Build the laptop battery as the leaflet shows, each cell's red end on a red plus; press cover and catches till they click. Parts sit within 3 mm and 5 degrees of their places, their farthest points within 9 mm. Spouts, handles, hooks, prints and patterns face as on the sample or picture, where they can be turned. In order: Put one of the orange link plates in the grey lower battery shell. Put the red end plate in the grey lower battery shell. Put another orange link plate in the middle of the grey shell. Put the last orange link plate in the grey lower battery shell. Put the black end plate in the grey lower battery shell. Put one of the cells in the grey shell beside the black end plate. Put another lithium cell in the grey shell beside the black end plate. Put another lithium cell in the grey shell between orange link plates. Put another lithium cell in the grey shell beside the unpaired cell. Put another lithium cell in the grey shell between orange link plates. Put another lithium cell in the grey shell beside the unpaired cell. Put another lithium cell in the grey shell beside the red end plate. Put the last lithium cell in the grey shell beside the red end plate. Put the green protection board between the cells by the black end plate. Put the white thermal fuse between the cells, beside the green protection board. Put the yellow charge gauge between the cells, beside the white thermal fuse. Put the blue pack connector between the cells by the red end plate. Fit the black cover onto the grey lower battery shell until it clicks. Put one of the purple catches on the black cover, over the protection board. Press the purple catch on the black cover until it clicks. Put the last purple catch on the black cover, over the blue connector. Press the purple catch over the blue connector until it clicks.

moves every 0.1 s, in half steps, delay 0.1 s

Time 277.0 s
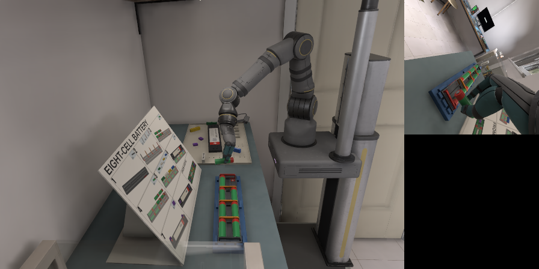C524 R514611442475596492509494401006t511525605i513550606m506538555e584528495

R501498498503450500500
R501498498503450500500
R501500498503450500500
R502500497500450500500
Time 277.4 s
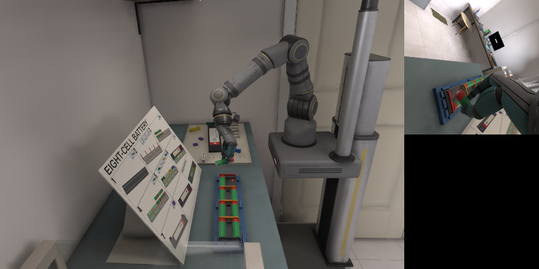C524 R514611441478597486537495407006t511525605i513550606m506538555e579530491

R502500497500448500500
R502498497502450501500
R501500496502450501500
R502500494502450501500
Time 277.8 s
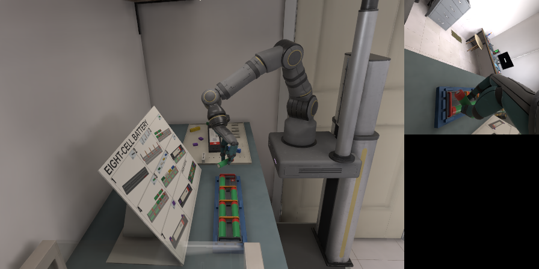C524 R514611440482597481562496422006t511525605i513550606m506538555e573534487

R502500494502450501500
R502498494500448503500
R505498494500450503500
R504498491500450503500
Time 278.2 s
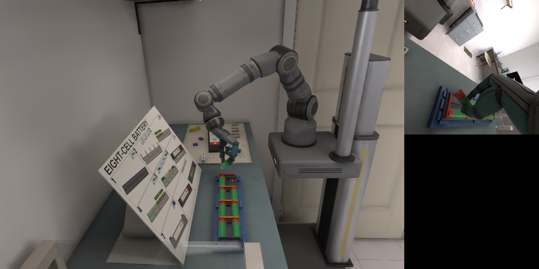C524 R515611439487597477582498443006t511525605i513550606m506538555e568538484

R504500491502450501500
R506500489502450501500
R507500488500450503500
R509502484499454502500
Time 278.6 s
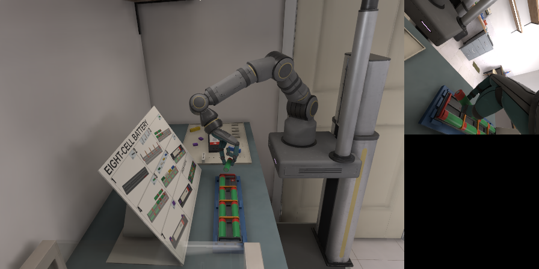C524 R516611437493597475595499469006t511525605i513550606m506538555e564543481

R512504481499462502500
R511508478500476500500
R513512477
R510518483
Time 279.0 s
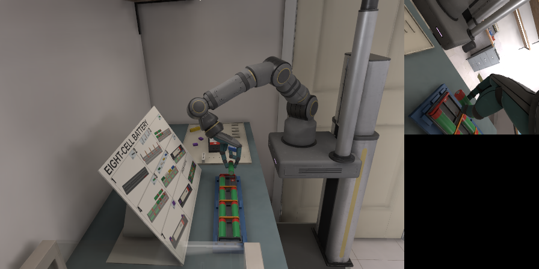C524 R518612433497597474599500489006t511525605i513550606m506538555e561546478

R507522490499498502500
R502524497
R500524500e500508490
R500522503500500500500
